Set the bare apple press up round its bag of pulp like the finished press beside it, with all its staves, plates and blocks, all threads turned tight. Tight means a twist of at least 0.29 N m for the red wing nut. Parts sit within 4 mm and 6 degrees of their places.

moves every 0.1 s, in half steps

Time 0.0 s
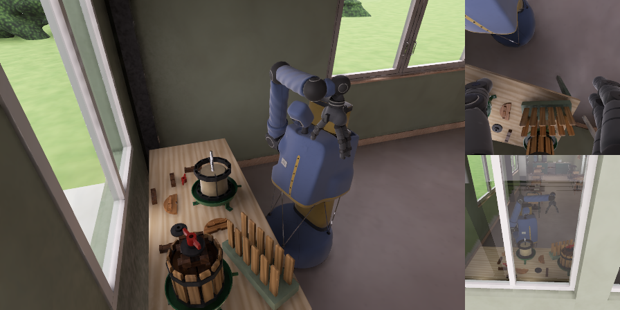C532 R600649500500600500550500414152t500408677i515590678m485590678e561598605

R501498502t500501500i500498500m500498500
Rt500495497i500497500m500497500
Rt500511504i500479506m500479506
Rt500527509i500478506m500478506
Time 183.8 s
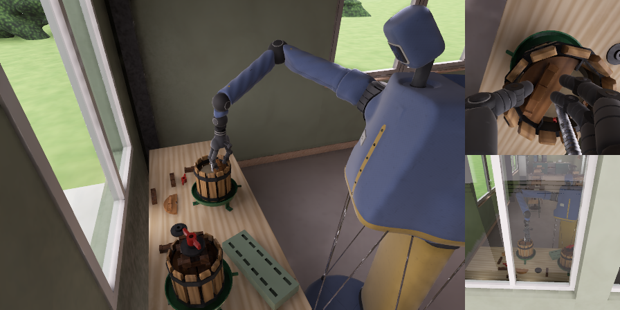C532 R475703554495600501422496438032t500475676i515535678m485524678e559572612

R502394499t500504501e519448498
R500384497i500501500m500501500e522444499
R502388496e520450497
R502408499e518458497
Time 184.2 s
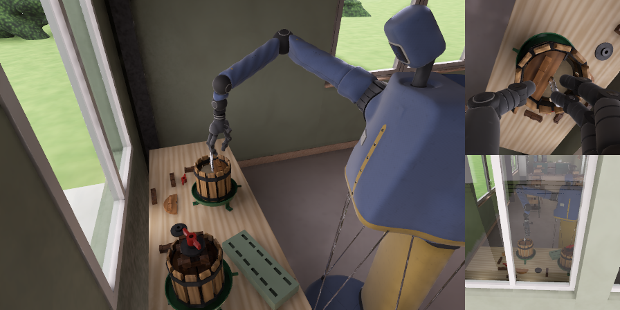C532 R475680554494600501422496438030t500477677i515536678m485525678e564560612

R500434497
R500464497
hold
hold
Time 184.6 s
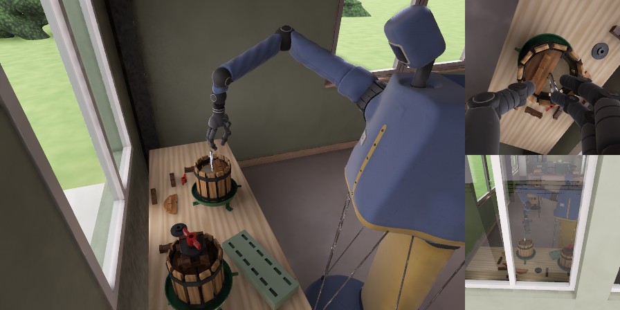C532 R475674554495600501422496438030t500477677i515536678m485525678e566556611

hold
hold
B500497502
B501492507
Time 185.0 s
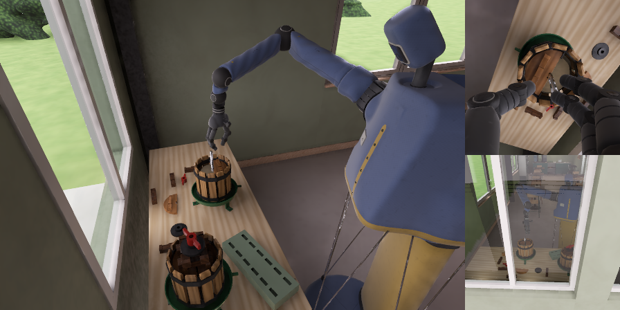C532 R475674554495600501422497438030t500477677i515536678m485525678e566556612

B503486512
B504480516
B504474520
B505469525
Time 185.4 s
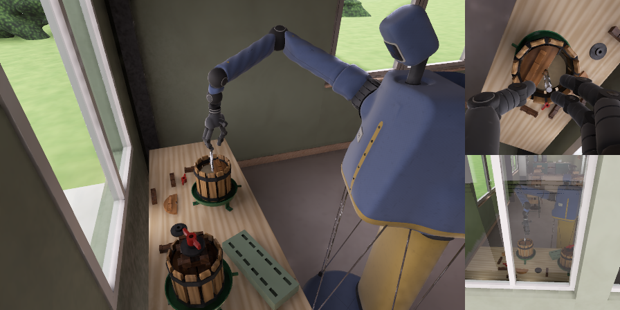C532 R470674554495600501425497434030t500477677i515536678m485525678e559556616

B506465529
B507461533
B508457536
B509453538
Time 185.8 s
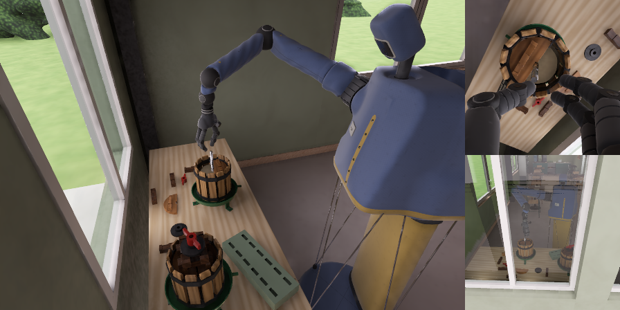C532 R460674552494600501432497427030t500477677i515536678m485525678e543556622

B509451540
B510449542
B510449542
B510448542
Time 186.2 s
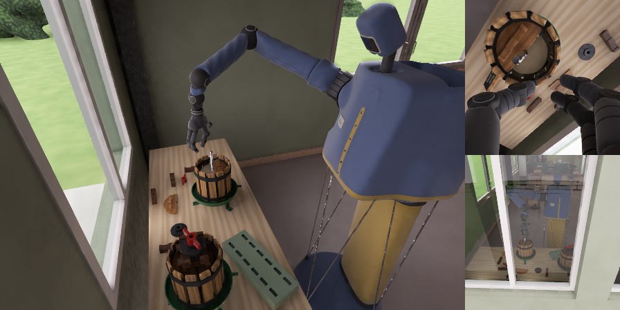C532 R448674550495600500441497419030t500477677i515536678m485525678e522556629

B510448543
R503496498 B510449542
B509452540
B508454538
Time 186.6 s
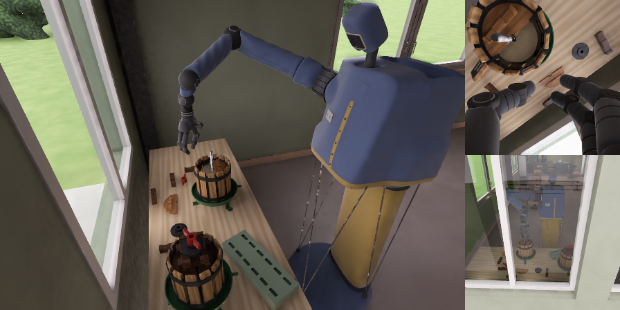C532 R436674546495600499451497413030t500477677i515536678m485525678e500556633

B508457535
B507461532
B506466528
B505470525
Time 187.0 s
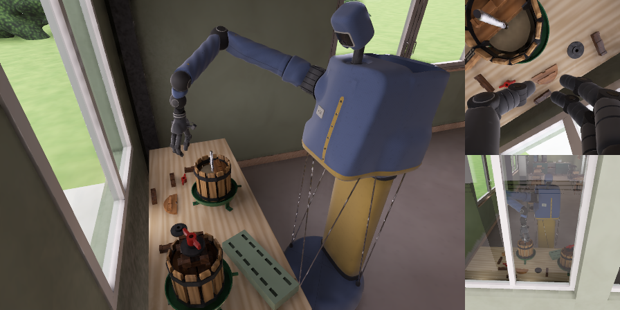C532 R428674542495600499459497409030t500477677i515536678m485525678e483556634

B505475521
B503481516
B502487510
B501492506
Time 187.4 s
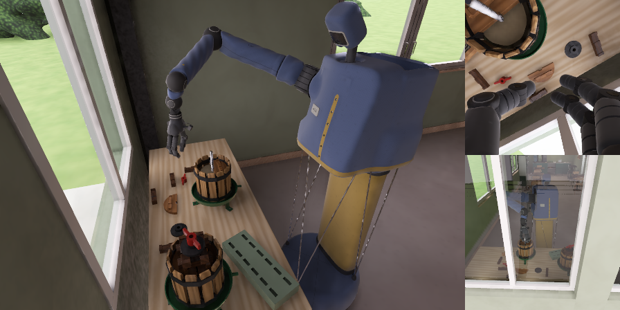C532 R424674540495600499463497407030t500477677i515536678m485525678e475556634

hold
hold
hold
R497512502500486500500
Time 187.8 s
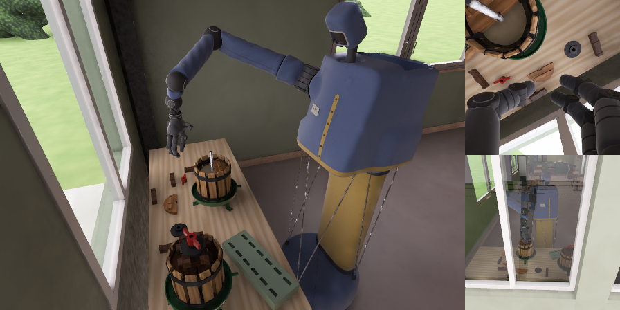C532 R424674540495600498464497407030t500477677i515536678m485525678e474556635

R489530506502470499500
R480552510503452500500
R475568510503440500500e484526482
R473578511504432499500e479544486
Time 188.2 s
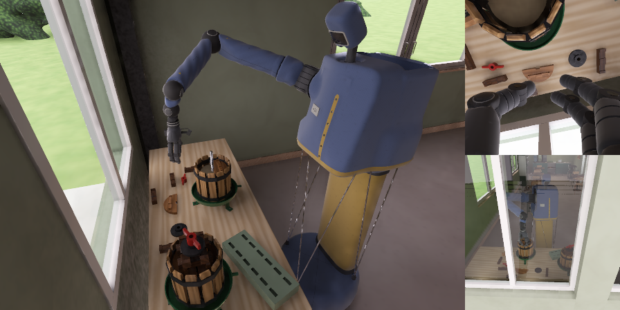C532 R419686542496600499500499400030t500477677i515536678m485525678e472560633

R473574511504430499500e478558491
R474578512503428500500e480556490
R473578514502426499500e481556489
R471574512502428499500e481560489
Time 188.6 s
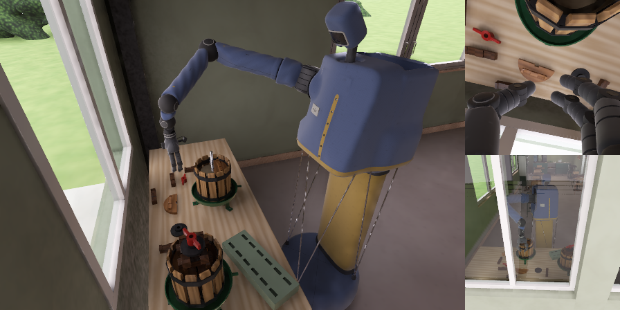C532 R413703545498600500550500413030t500477677i515536678m485525678e467570630

R471576512502428499500e482560486
R471576512501428502500e483564488
R473576514501428502500e484558482
R473578514500428500500e485566484
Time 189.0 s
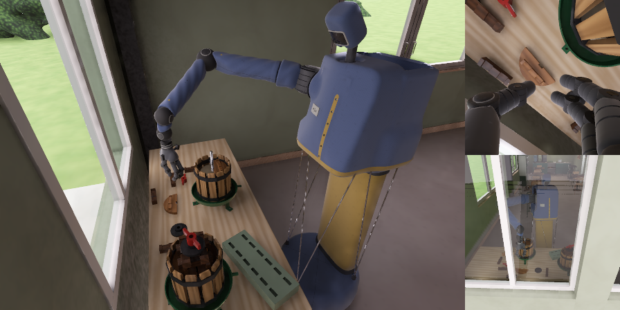C532 R406720547499600500586501449030t500477677i515536678m485525678e464582627

R471576512500428500500e485564477
R474578512502428499500e486558475
R473574511500428500500e488560474
R471576512500428500500e488560471
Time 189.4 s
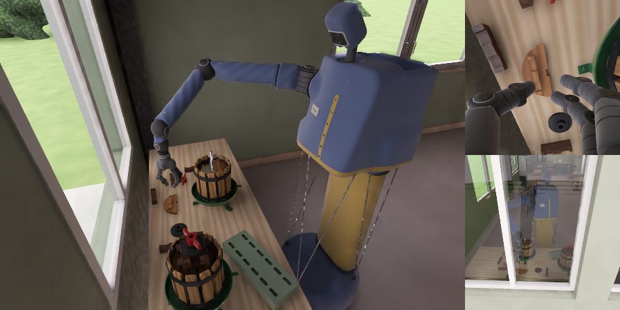C532 R400736550501600501600499499030t500477677i515536678m485525678e461593622

R473576514500428500500e489564473
R476574508500428500500
R483576508499432498500e492570470
R490560503498452501500e498564484
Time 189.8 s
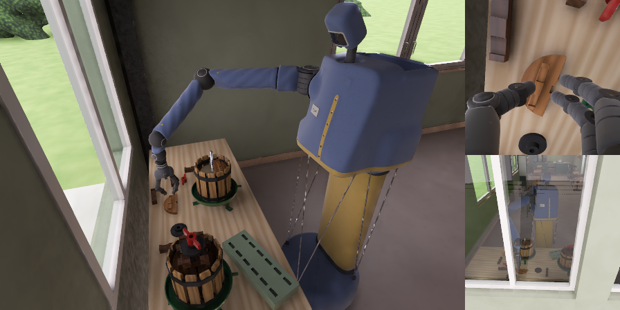C532 R395753552503600501589497546030t500477677i515536678m485525678e459605616

R498548504498472501500e501552492
R503524500500488503500
hold
hold
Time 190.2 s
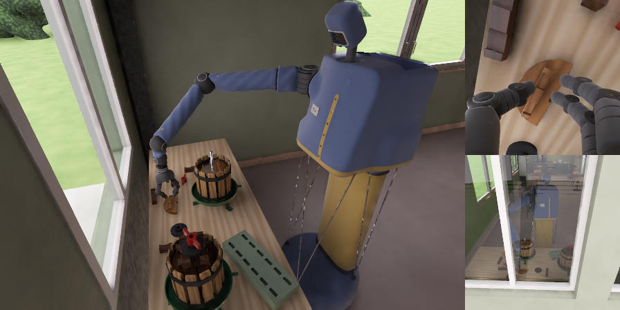C532 R395758552502600501585498553030t500477677i515536678m485525678e459610615

hold
R501508494500500500500
R500518490500498500500
R501524489
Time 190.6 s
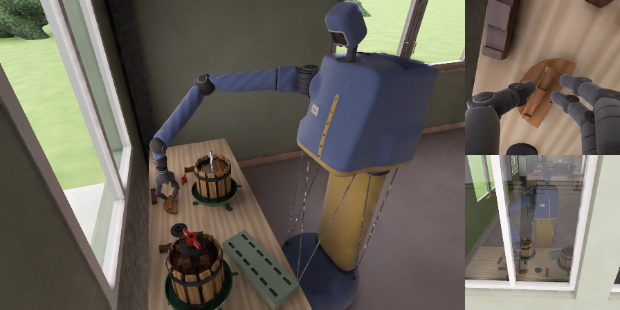C532 R394761551502600501584498554030t500477677i515536678m485525678e459612613

R501520489
R503512490
hold
hold
hold
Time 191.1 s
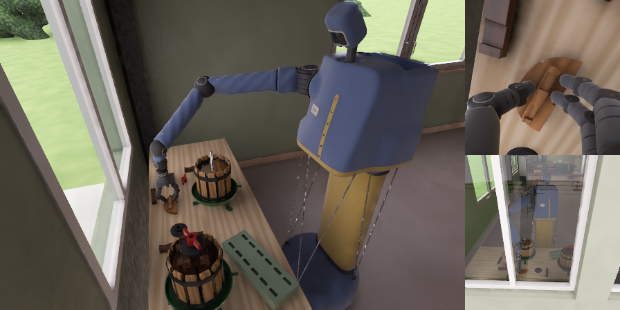C532 R394763550502600501584498554030t500477677i515536678m485525678e459614611

Rt500506500i500492500m500489500
hold
Rt500505500m500490500
Rm500492499
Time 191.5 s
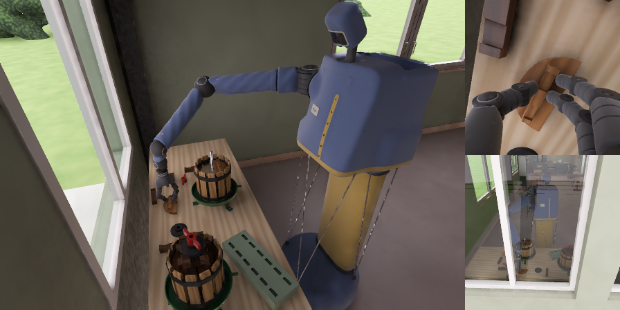C532 R394763550502600501584498554018t500482677i515529678m485516679e459614611

Rt500504500m500490498
Rt500506499m500487496
Rt500508498m500485495
Rt500510496m500484493
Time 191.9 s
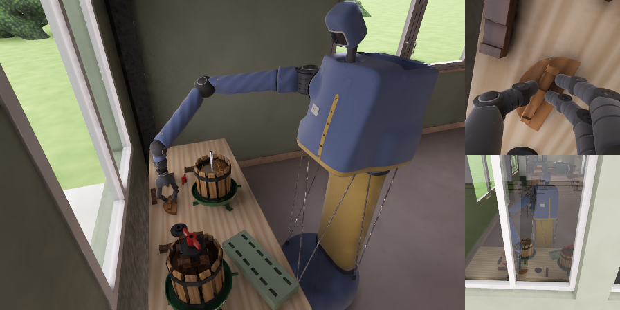C532 R394763550502600501584498554017t500482678i515529678m485514679e459614611

Rt500511495
Rt500513494
hold
R503496500
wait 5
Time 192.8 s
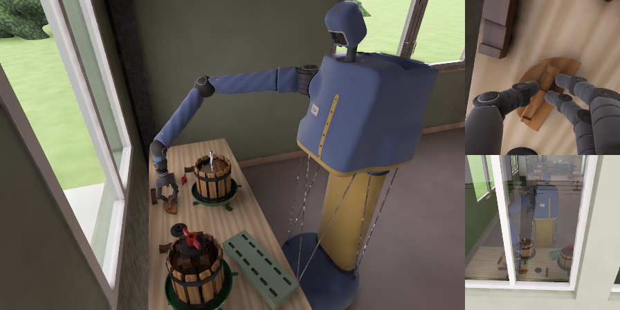C532 R394763550502600501584498554016t500483677i515529678m485514679e459614612

R502490499
R502484499
R502480499
R503480500
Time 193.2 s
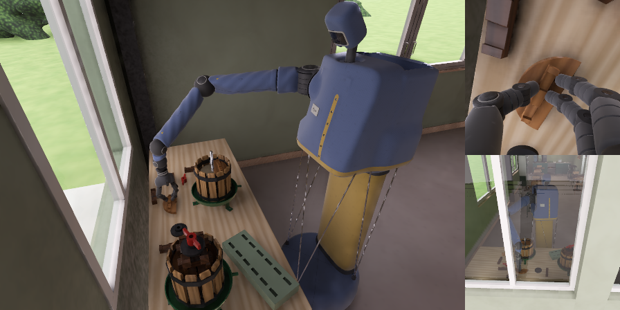C532 R394761550501600501584498554016t500483677i515529678m485515679e459613612

hold
hold
R503496498
hold
R502494499
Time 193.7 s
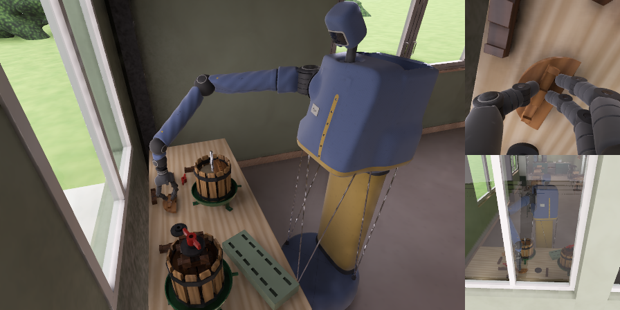C532 R394760550501600501584498554016t500483677i515529678m485515679e459612613

hold
R503484500500498500500
R504466499
R504438499
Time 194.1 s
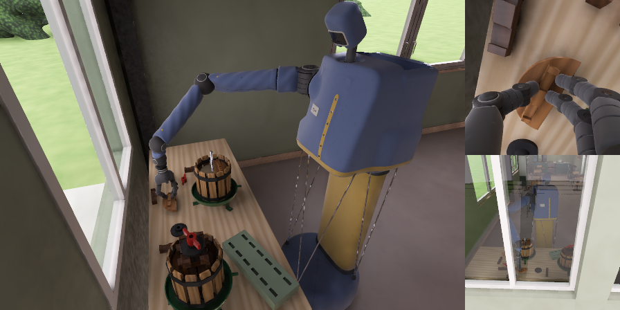C532 R394756550501600501584498555016t500483677i515529678m485515679e459611613

R504410499
R507392500500498500500
R512388499e506440521
R517388502e507436520
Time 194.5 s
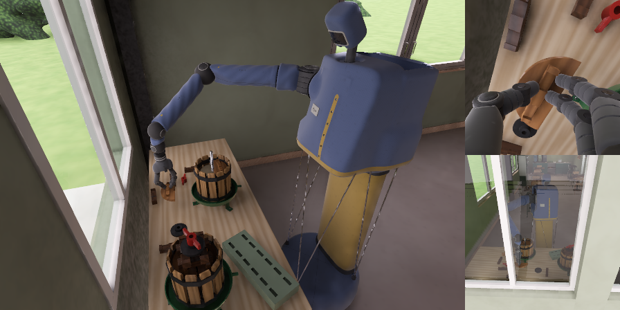C532 R396735550501600501583499555016t500483677i515529678m485515679e460598620

R520388503499498498500
R525388503
R532390503500498500500
R541396504500498500500
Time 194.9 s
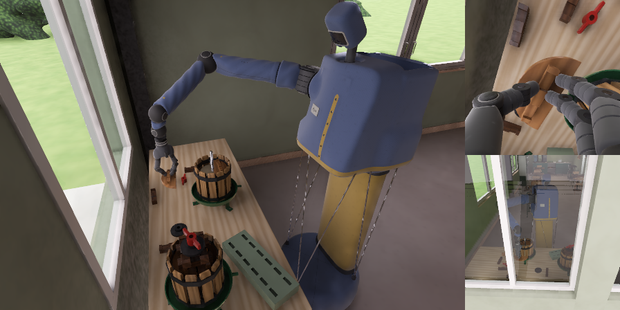C532 R401713551500600500582500557016t500483677i515529678m485515679e464585628

R546398505499496498500e522448539
R558402506e524452542
R569410508500498500500e527458545
R579422510498498501500e531468554
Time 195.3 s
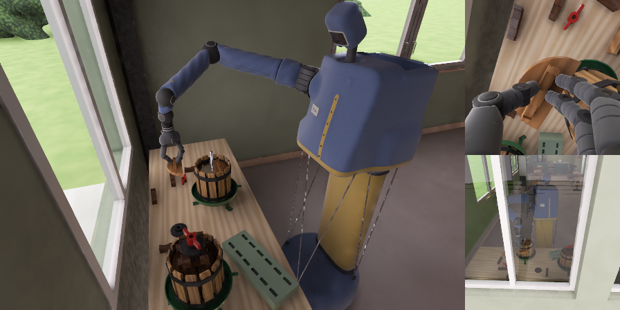C532 R413694553499600499581502558016t500483677i515529678m485515679e470575639

R588434513e535474562
R598450516497498500500e535486562
R604462514498498501500e535492562
R608480516498498501500e534504560
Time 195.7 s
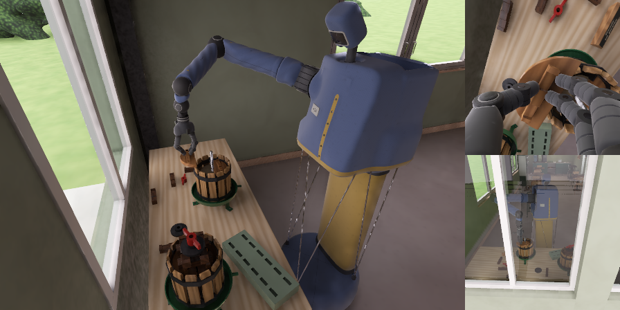C532 R433685556496600498580504559016t500483677i515529678m485515679e478570652

R607498514497498500500e530510552
R587520511497498500500
R549534505
R520534500
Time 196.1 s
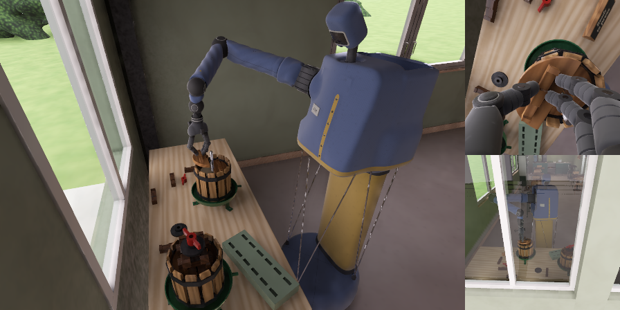C532 R447689559495600496580506560016t500484677i515529678m485515679e482572660

R506518498
R503502498
hold
hold
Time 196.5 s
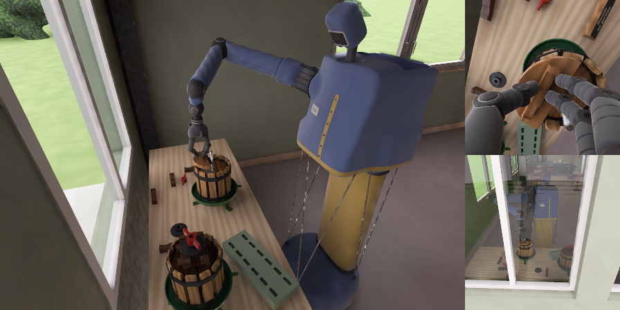C532 R447691559496600496580505560016t500484677i515529678m485515679e482574660

hold
hold
hold
R503498498
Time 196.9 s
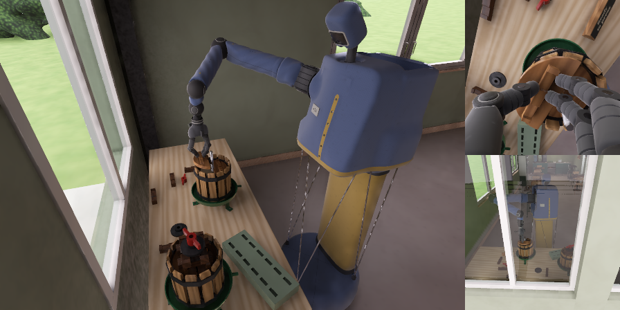C532 R447691559496600496580505560016t500484677i515529678m485515679e482574660

hold
R503496498
hold
R503498498500498500500
R515504496501498494500
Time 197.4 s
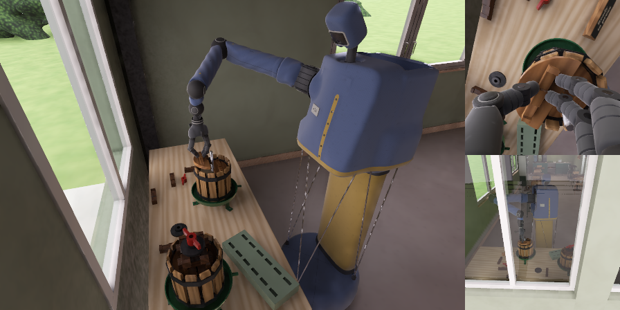C532 R447692558497600496579505561016t500484677i515529678m485515679e481574660

R525512493501496492500
R524520495500498493500
R517526499
R508526501
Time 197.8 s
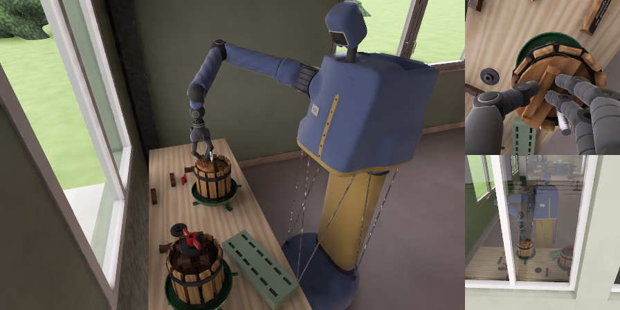C532 R451697558501600496579502561016t500484677i515529678m485515679e480576659

R506524501
R503522498e496510498
R503518498
R503512498
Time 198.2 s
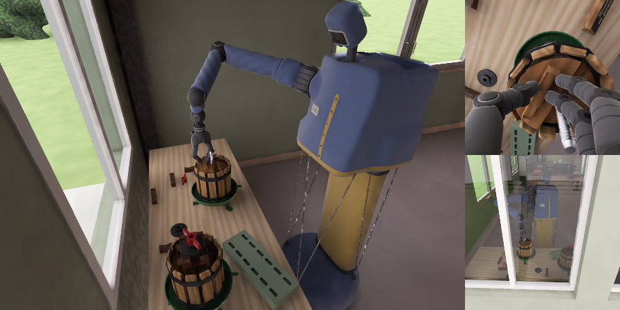C532 R451702558501600496579502561016t500484677i515529678m485515679e479578658

R506508501
R503508500502500499500
R502510499502500496500
R499516496504500492500
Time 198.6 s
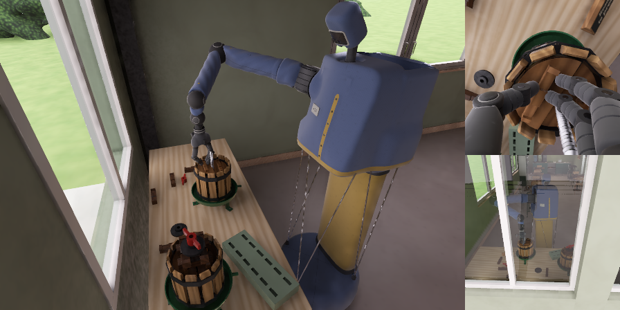C532 R451705558503600497579499561016t500484677i515529678m485515679e478580657

R498518497505500491500
R498516497504500492500
R500512497502500493500
hold
